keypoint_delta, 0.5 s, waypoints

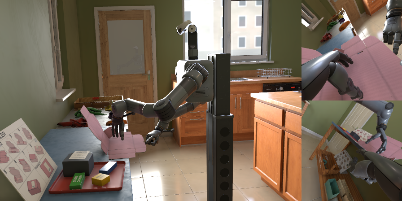R -19 634 1882, -26 91 -33, -55 -42 -72, 0, tips 36 81 87, 33 142 97, 6 41 65, -13 37 59. L -206 505 1751, 4 100 -6, 31 -7 -95, 83, tips 16 3 124, 28 -96 125, 6 -97 125, -17 -97 121. Base. Camera 1351, -1 16 99, 100 4 0

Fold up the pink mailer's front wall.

R477483476501501501501501501t500500499i500500500m500500500r500500500 L497540497491498491508500505t500500500i500500500m500500500r500500500 B500500500
